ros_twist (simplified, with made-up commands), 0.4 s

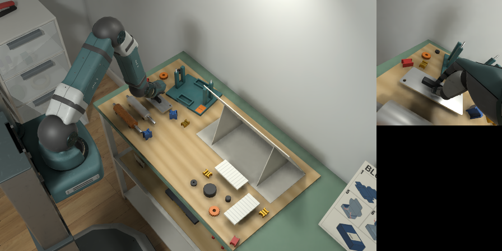R 524 283 42, -4 30 -95, 99 11 0, 0, tips 15 36 124, 16 58 125, 6 44 69. Base. Camera -35 -896 1467, 32 53 -78, 84 -55 -2

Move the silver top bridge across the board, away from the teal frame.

twist: {linear: {x: -0.003, y: -0.015, z: 0.057}, angular: {x: 0.00, y: 0.00, z: -0.01}}
gripper: {position: 0.000}
thumb: {thumb_x: 0.000, thumb_y: 0.000, thumb_z: 0.000}
index: {index_x: 0.000, index_y: 0.000, index_z: 0.000}
middle: {middle_x: 0.000, middle_y: 0.000, middle_z: -0.007}
cmd_vel: {linear: {x: 0.000, y: 0.000}, angular: {z: 0.000}}
